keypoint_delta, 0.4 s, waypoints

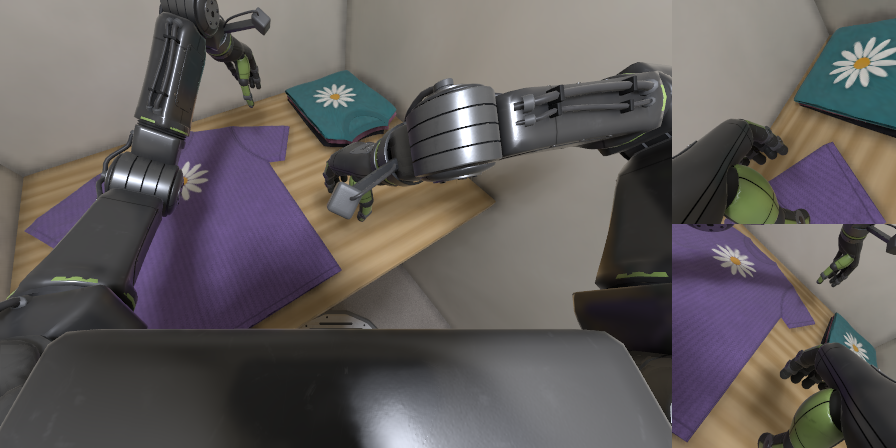R 22 323 233, 0 100 1, -61 -1 79, 65, tips 15 11 125, 21 89 126, 4 93 125, -12 93 122, -28 94 107. L -214 330 579, 1 100 0, 2 0 -100, 66, tips 15 -11 125, 21 -89 126, 4 -93 125, -12 -94 121, -28 -95 107. Base. Head 0 60. Camera 513, 0 87 50, 100 0 0

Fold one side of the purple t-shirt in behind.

R473539479517499511480499487t500496499i500497500m500493500r500494500l500495502 L507533529501501497501500506t500504499i500501499m500507500r500506500l500505502 B500500500 E499500
